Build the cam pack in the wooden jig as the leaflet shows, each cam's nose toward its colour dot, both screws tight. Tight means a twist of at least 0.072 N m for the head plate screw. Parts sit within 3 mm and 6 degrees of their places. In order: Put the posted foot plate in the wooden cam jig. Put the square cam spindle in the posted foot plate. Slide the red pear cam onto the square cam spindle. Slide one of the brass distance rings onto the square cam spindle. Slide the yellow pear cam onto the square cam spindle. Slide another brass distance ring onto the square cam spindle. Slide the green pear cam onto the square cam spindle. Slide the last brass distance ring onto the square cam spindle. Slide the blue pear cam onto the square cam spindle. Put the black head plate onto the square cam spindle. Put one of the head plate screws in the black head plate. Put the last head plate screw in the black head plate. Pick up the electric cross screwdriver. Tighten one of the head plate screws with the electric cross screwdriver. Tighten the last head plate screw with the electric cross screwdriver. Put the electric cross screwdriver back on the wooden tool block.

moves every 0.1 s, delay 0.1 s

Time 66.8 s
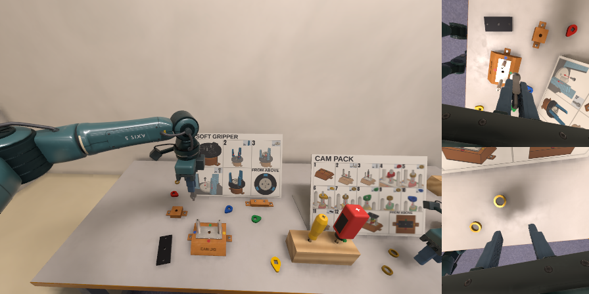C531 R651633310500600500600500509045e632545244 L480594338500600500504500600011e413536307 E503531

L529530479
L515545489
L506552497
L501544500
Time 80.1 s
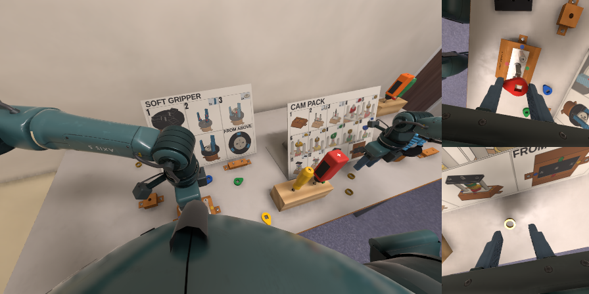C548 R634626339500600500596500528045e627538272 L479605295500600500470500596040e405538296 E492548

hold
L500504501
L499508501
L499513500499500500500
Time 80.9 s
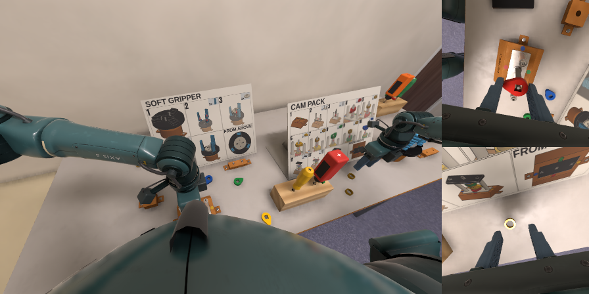C548 R634626339500600500596500528045e627538272 L479614295500600499470501595040e405543296 E492548

L500517500
L500517500
L500517500
L500517500e503505501
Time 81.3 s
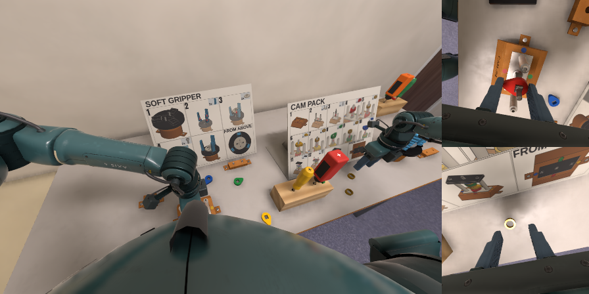C548 R634626339500600500596500528045e627538272 L479621295500600499470501595040e406547296 E492548

L500517500e503505501
L500516500e502507500
L500516500e502510499
L500513500
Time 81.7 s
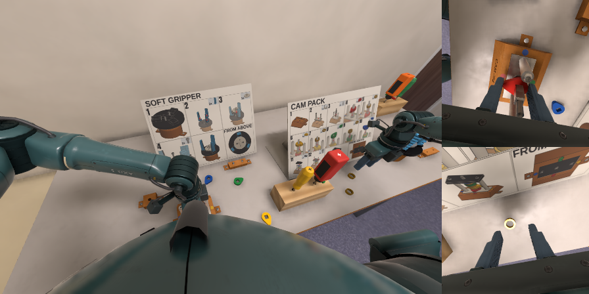C548 R634626339500600500596500528045e627538271 L479628295500600499470501595040e407550296 E492548

L500510500
L500505500
hold
hold
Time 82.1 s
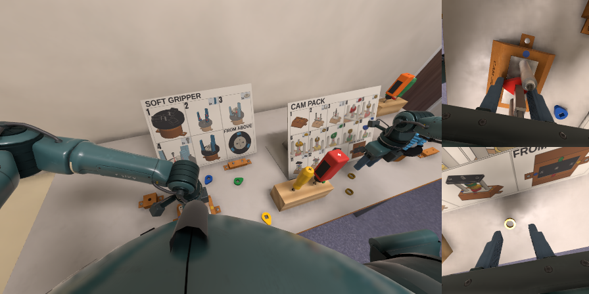C548 R634626339500600500596500528045e627538271 L479630295500600499470501595040e407552296 E492548

hold
L500500500500501500514
L500500500500501500510
L500500500500500500500
hold
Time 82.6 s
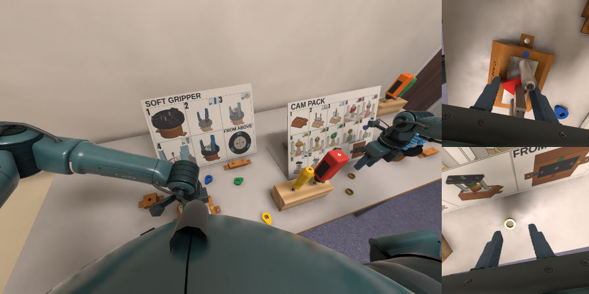C548 R634626339500600500596500528045e627538272 L478630295500600499471501596050e407552296 E492548

L500499500
L500494500
L500485500
L500473500
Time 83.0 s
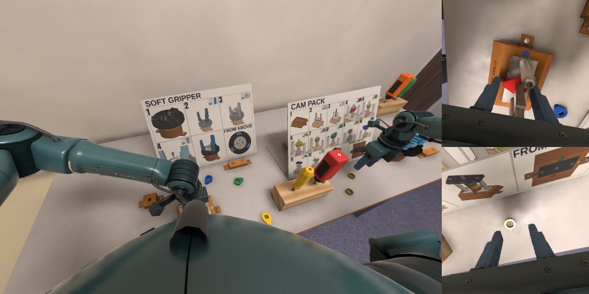C548 R634626339500600500596500528045e627538271 L479627295501600499471501596050e407550296 E492548

L499462500
L497455500
L493453499
L482453497
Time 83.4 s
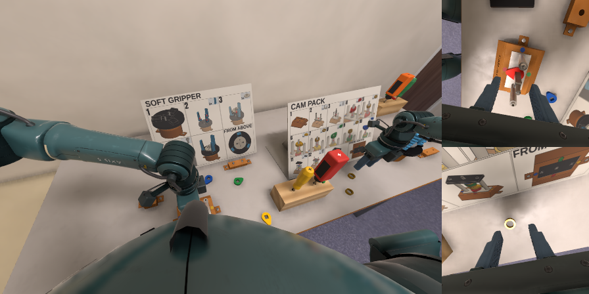C548 R634626339500600500596500528045e627538271 L476607295501600499471501596050e403540295 E492548

L471454496
L461454495
L457455494e461472464
L454455494
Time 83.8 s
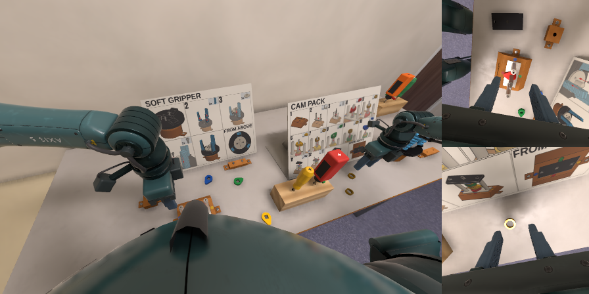C548 R634626339500600500596500528045e627538272 L463591293501600500471501596050e388529284 E492548

L454454494
L455456494
L459459494
L469469496
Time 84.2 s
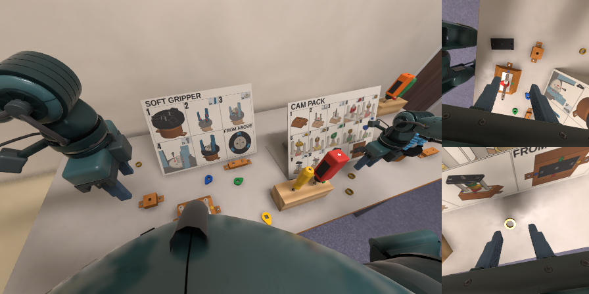C548 R634626339500600500596500528045e627538272 L445572291501600500471501596050e374523265 E492548

L479480498
L489491499
hold
L500499500500500501500
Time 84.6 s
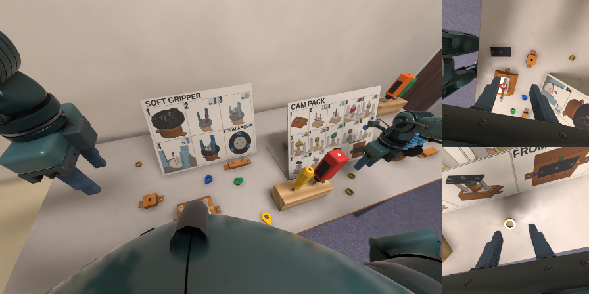C548 R634626339500600500596500528045e627538272 L439567290501600499471501596050e371523259 E492548

hold
hold
R496505497
R492511495
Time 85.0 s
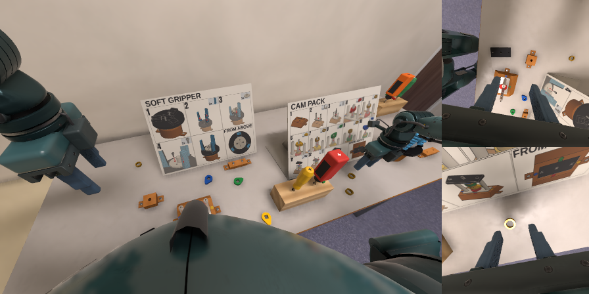C548 R633626339500600500596500528045e627538271 L439567290500600499471501596050e372523259 E492548

R493521494
R495527496500501500500
R497526498
R499521500
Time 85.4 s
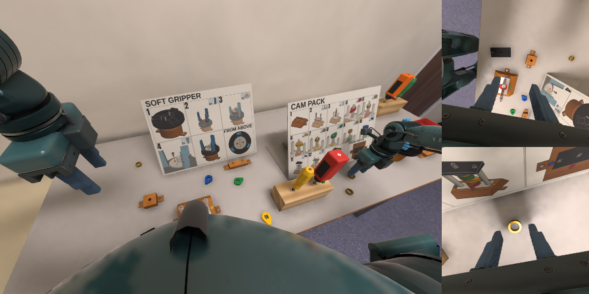C548 R631636337500600500596500527045e626540274 L439567290500600499471501596050e372523259 E492548

R500514500
R500508500
R500504500
hold
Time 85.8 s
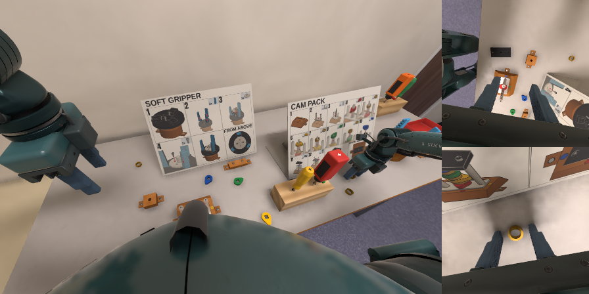C548 R631641337500600500596500527045e625542276 L439567290500600499471501596050e372523259 E492548

R500500500
R500499500500500500472
hold
R500500500
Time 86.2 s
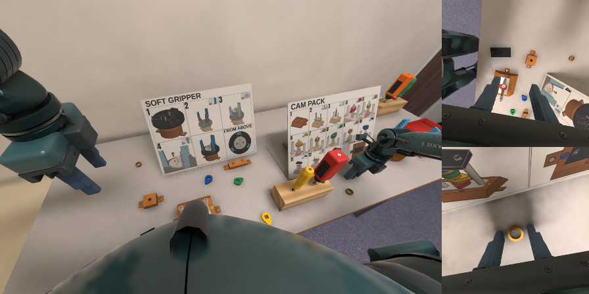C548 R631640337500600500596500527031e625542276 L439567290500600499471501596050e372523259 E492548

hold
hold
hold
R500500500500500500492
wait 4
E500492
E500471
E500447
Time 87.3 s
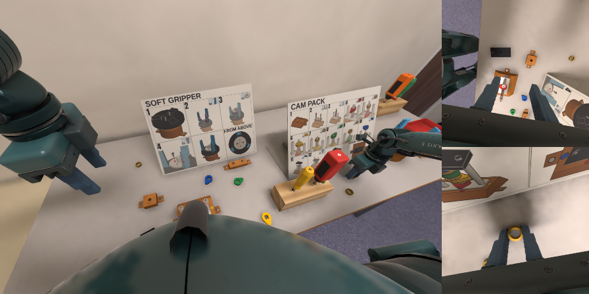C547 R631641337500600500596500527024e625542276 L439567290500600499471501596050e372523259 E492547

E500435
E500445
hold
hold
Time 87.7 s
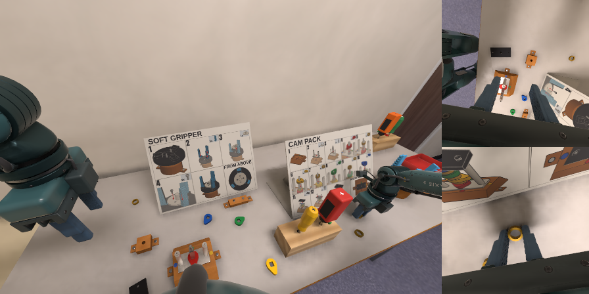C534 R631646335500600500596500527024e625547273 L439572287500600499471501596050e372528256 E492534

hold
hold
hold
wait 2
R500496500
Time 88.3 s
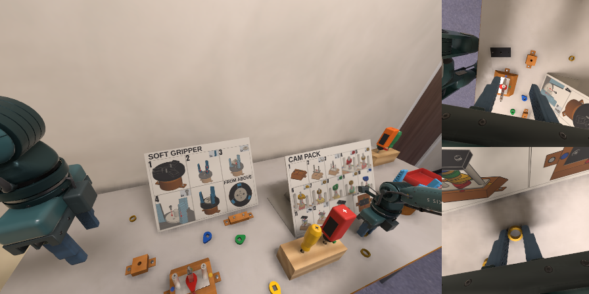C532 R631646334500600500596500527024e625548273 L439573287500600499471501596050e372529256 E492532

R499489500
R496478502500498500500
R492468505500496500500
R484458510500492500500
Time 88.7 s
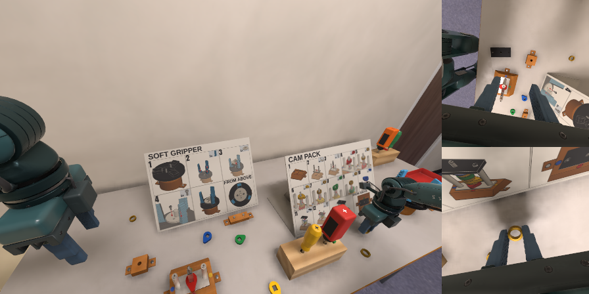C532 R629638335500600500596500529024e627545269 L439573287500600499471501596050e372529256 E492532

R478453514500489500500
R473449517500487500500
R472449518499486500500
R470447519499486500500e495487512 Le500500500
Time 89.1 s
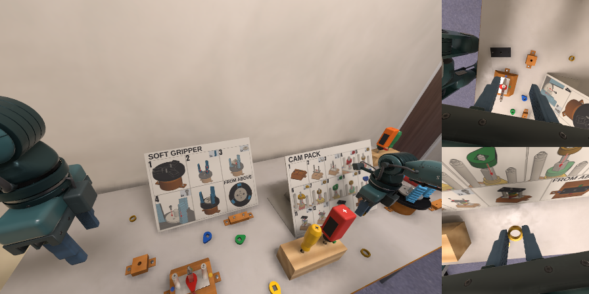C532 R619617342500600500589500546024e627542269 L439573287500600499471501596050e372529256 E492532

R470447519499486500500e493485515
R470448518500486500500e492485516
R470451516500486501500
R466459510500486500500
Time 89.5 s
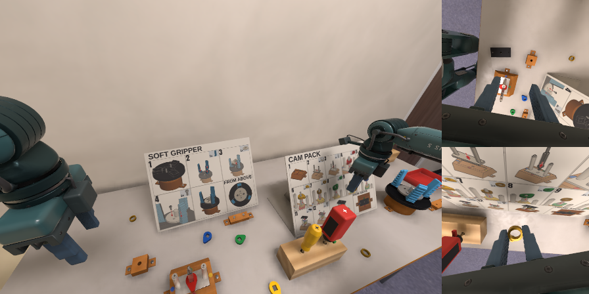C532 R606595349500600500578500563024e624536275 L439573287500600499471501596050e372529256 E492532

R461471503500486500500
R454487491500485500500
R449500482500485501500
R446508476499486500500
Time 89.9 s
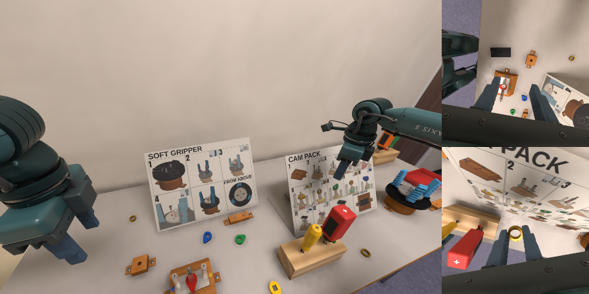C532 R585589345500600501561499580024e622534278 L439573287500600499471501596050e372529256 E492532

R444511474499486500500e495497508
R443512474500486501500e493496511
R443512474500486501500e490495515
R443512474500486501500
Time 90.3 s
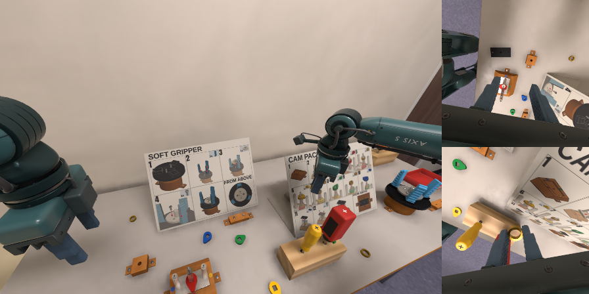C532 R565593335501600500546499589024e619533282 L439573287500600499471501596050e372529256 E492532

R443512474500486501500
R443511474500486501500
R444511474499485501500e472494530
R444511474499485500500
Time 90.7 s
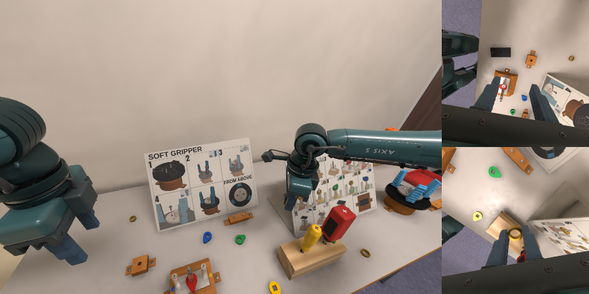C532 R542598324500600500526500596024e610531294 L439573287500600499471501596050e372529256 E492532

R443511474500486500500
R443511473500486501500
R443511473500486501500
R444511474500486501500e446499528
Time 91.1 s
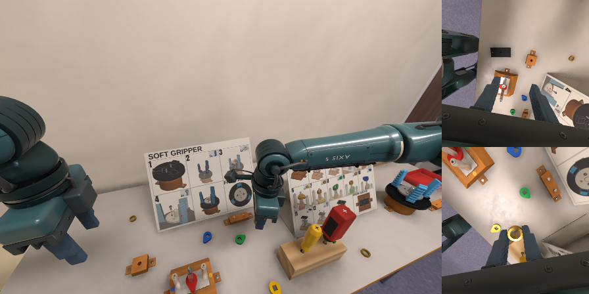C532 R518603312500600500506500600024e592530308 L439573287500600499471501596050e372529256 E492532

R444511475500486501500e442500524
R444511474500485501500e440505520
R444511473500485500500
R446510475500486500500
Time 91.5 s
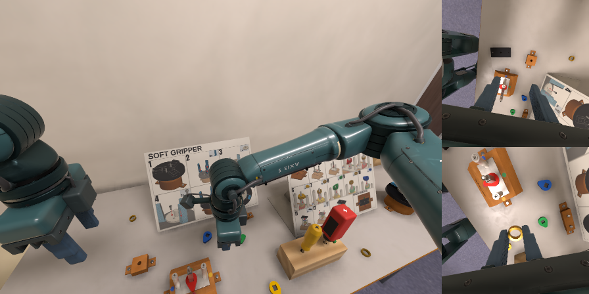C532 R495607301501600500485500599024e566532316 L439572287500600499471501596050e372528256 E492532

R450510477500488501500 L500501500
R462508483500491501500
R475505489500494501500
R488502495
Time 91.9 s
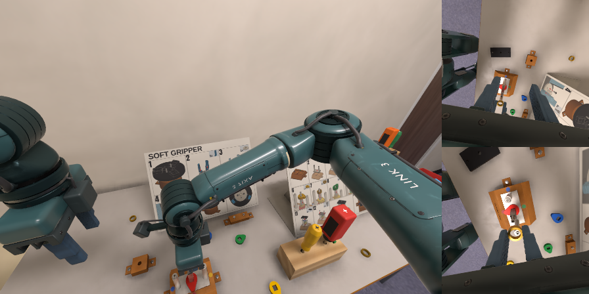C532 R479610294500600500471500596024e548535317 L439573287500600499471501596050e372529256 E492532

hold
hold
hold
hold
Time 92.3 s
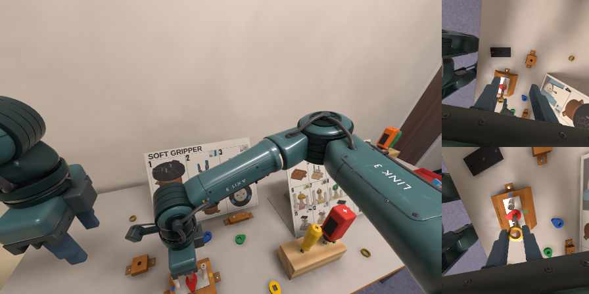C532 R478611293500600500471500596024e547536317 L439573287500600499471501596050e372529256 E492532

R501503500500499500500
R501507500
R501512500
R501514501
R501516501
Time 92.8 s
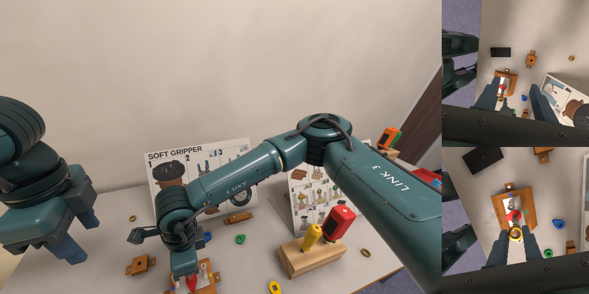C532 R478614293500600500470500595024e547538318 L439573287500600499471501596050e372529256 E492532

R500516500
R500516500
R500515500
R500516500
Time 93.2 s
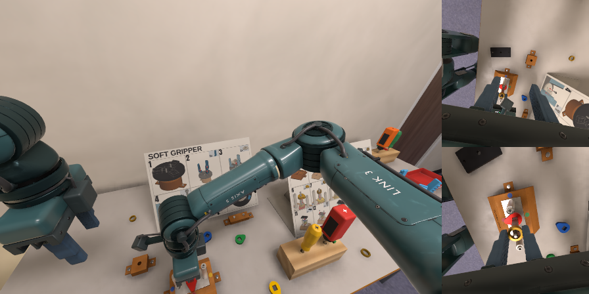C532 R479621294500600500470500595024e546542318 L439573287500600499471501596050e372529256 E492532

R500516499
R500516500
R500515500
R501515500
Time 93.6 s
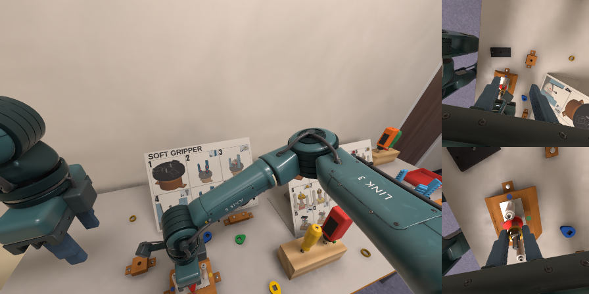C532 R478627293500600500470500595024e545546317 L439573287500600499471501596050e372529256 E492532

R501515500e496505499
R500512500
R500508500
R500505500
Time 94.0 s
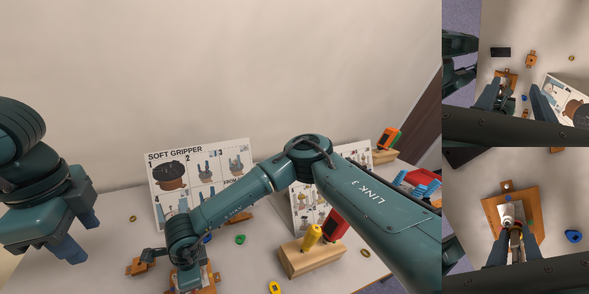C532 R479633293500600500470500595024e544548317 L439573287500600499471501596050e372529256 E492532

hold
hold
R500500500
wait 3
R500500500500500500515
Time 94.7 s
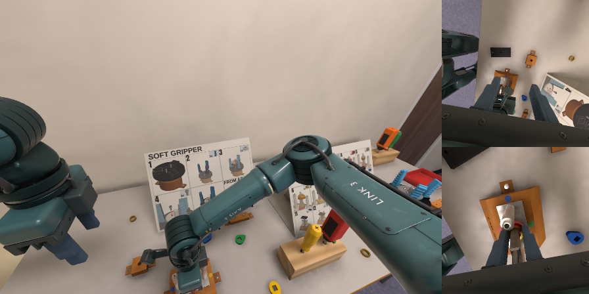C532 R479634293500600500470500595024e544548317 L439573287500600499471501596050e372529256 E492532

R500500500500500500510
hold
hold
R500498500
R500492500
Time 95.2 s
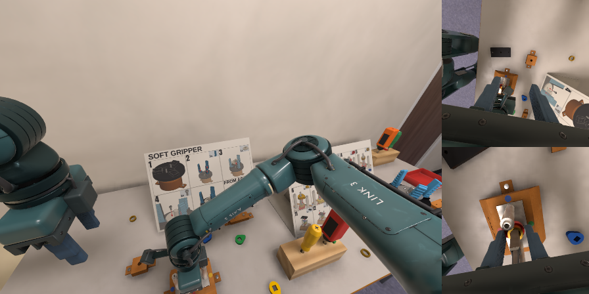C532 R479634293500600500470500595034e544548317 L439573287500600499471501596050e372529256 E492532

R500483500
R500472500
R502463500500501500500
R506457500500503500500
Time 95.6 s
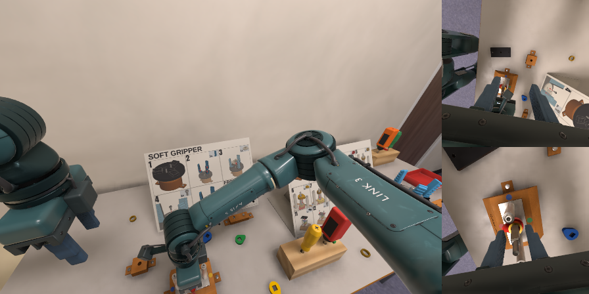C532 R479623293499600500470500596034e546542318 L439573287500600499471501596050e372529256 E492532

R515459500500507500517
R530468500500513500500
R543478500499519500500
R555489500499523499500e554487494
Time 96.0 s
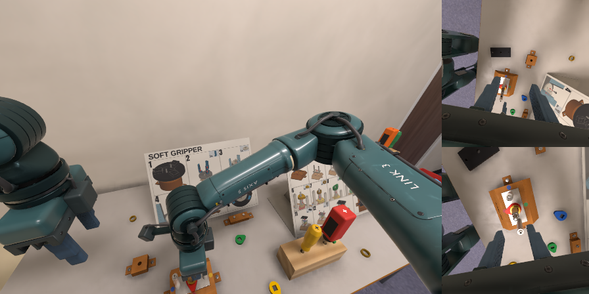C532 R488610293499600500483499599048e560533317 L439573287501600499471501596050e372529256 E492532

R560496500499524499500
R562500500500524499500
R562501500500525500500
R561504500500525500500
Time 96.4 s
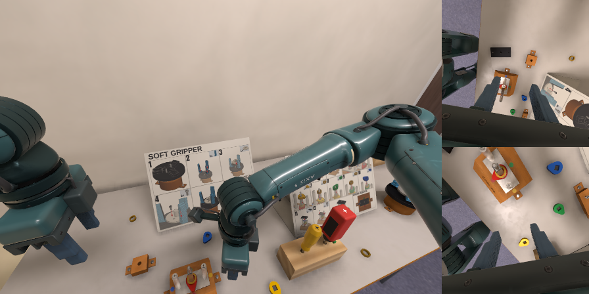C532 R512608294500600500518500598051e586532311 L439573287501600499471501596050e372529256 E492532

R555511500499525499500e559508467
R545525500499525499500e542513472
R533538500500524499500
R523547500500523499500
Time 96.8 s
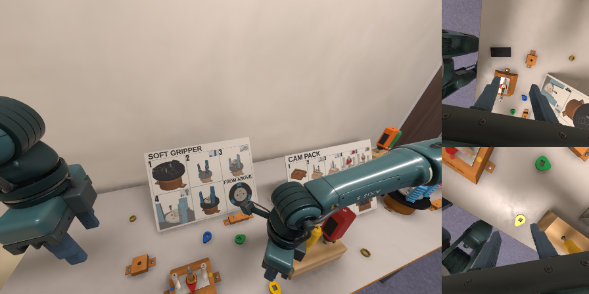C532 R533615294499600500551501586051e606538299 L439573287500600500471501596050e372529256 E492532

R515547500500520499500
R509536500500515500500
R505522500500509500500
R503509500
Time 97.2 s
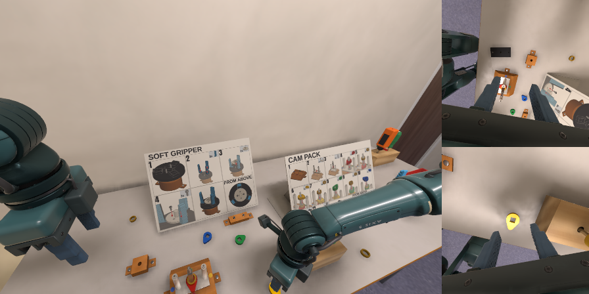C532 R538632294500600499572501570051e608547297 L439573287500600499471501596050e372529256 E492532

hold
hold
hold
hold
R497505498500501500500
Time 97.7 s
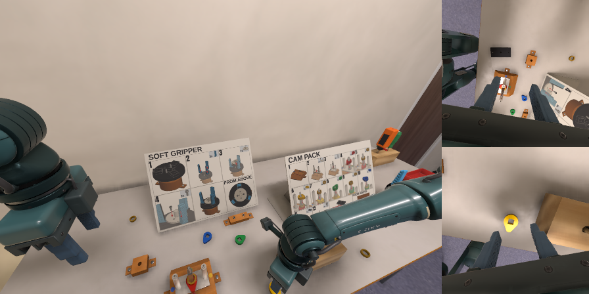C532 R539633294500600499573500569051e608547297 L439573287500600499471501596050e372529256 E492532

R494511497500502500500
R495520497500502500500e489511508
R497525498e489513507
R499525498500501500500
